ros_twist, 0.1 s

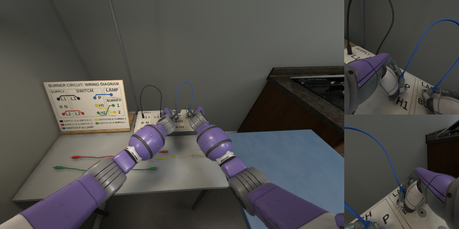R 666 -144 54, 63 41 -67, 58 -82 5, 0, tips 19 37 106, 18 58 109, 7 45 62, -10 43 55. L 650 -57 58, 49 -62 -62, -78 -62 0, 0, tips 19 -36 106, 18 -58 109, 7 -45 62, -10 -43 56. Base. Head -3 44. Camera 120 -5 570, 72 -4 -70, -5 -100 0

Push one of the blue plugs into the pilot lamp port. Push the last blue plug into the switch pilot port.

right_twist: {linear: {x: 0.000, y: 0.000, z: 0.000}, angular: {x: 0.00, y: 0.00, z: 0.00}}
right_gripper: {position: 0.000}
right_thumb: {thumb_x: 0.000, thumb_y: 0.000, thumb_z: 0.000}
right_index: {index_x: 0.000, index_y: 0.000, index_z: 0.000}
right_middle: {middle_x: 0.000, middle_y: 0.000, middle_z: 0.000}
right_ring: {ring_x: 0.000, ring_y: 0.000, ring_z: 0.000}
left_twist: {linear: {x: 0.000, y: 0.000, z: 0.000}, angular: {x: 0.00, y: 0.00, z: 0.00}}
left_gripper: {position: 0.000}
left_thumb: {thumb_x: 0.000, thumb_y: 0.000, thumb_z: 0.000}
left_index: {index_x: 0.000, index_y: 0.000, index_z: 0.000}
left_middle: {middle_x: 0.000, middle_y: 0.000, middle_z: 0.000}
left_ring: {ring_x: 0.000, ring_y: 0.000, ring_z: 0.000}
cmd_vel: {linear: {x: 0.000, y: 0.000}, angular: {z: 0.00}}
head: {pan: 0.00, tilt: 0.00}
